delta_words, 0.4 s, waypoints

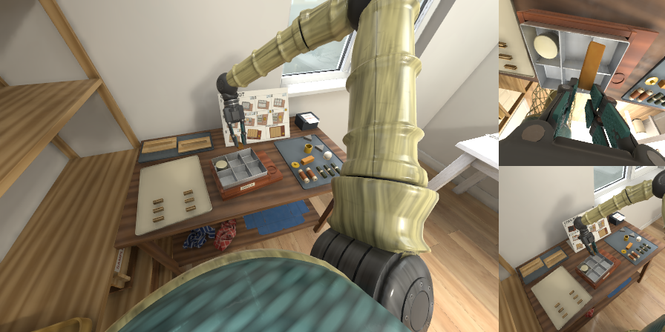R -43 452 595, 19 88 -43, 95 -7 29, 24. Head -33 46. Camera 651, 0 72 70, 100 0 0

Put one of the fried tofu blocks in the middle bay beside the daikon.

R left 31 down 24 near 33 tipnear 4 ccw 7 tipleft 3 close 1 E501500
